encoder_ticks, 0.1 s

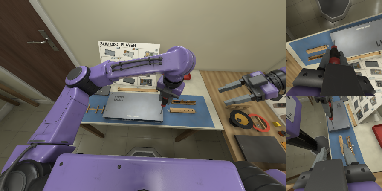R joints 129 101 73 116 -6 -116 -23, 362 -332 258, 2 71 -71, 100 -3 0, 55. L joints 93 3 105 96 -37 -132 -65, 367 -93 205, 1 0 -100, 46 89 0, 30. Torso joints 665. Base. Head 2 55. Camera 122 3 590, 57 2 -82, 4 -100 0
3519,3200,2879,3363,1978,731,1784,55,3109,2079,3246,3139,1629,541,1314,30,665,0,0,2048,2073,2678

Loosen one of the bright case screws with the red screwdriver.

3518,3201,2876,3363,1976,733,1779,55,3206,2095,3158,3134,1632,685,1680,0,666,0,0,2048,2073,2678
